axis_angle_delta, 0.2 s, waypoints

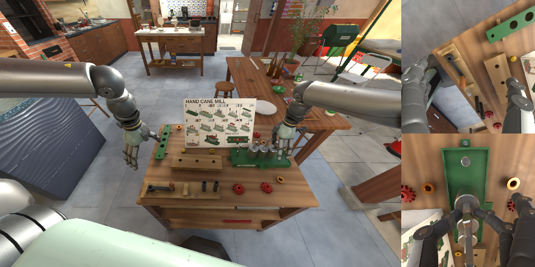R 646 -265 138, -3 2 -100, -96 -26 2, 18, tips 0 -19 143, 23 78 145, 0 17 146, -23 87 141. L 413 315 222, 0 -1 -100, 94 -35 1, 126, tips 0 76 145, 23 -74 147, 0 -74 147, -23 -74 147. Base. Camera 134 18 679, 68 15 -72, 22 -98 0

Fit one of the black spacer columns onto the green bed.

right position: 0.1 -0.1 2.6; gripper: 1.9; thumb: 0.0 0.0 0.0; index: 0.0 0.1 0.0; middle: 0.0 0.1 0.0; ring: 0.0 0.0 0.0
left position: 0.0 0.0 0.0; rotation: 0.44 -0.10 -0.89 0.3
base: 0.0 0.0 0.0
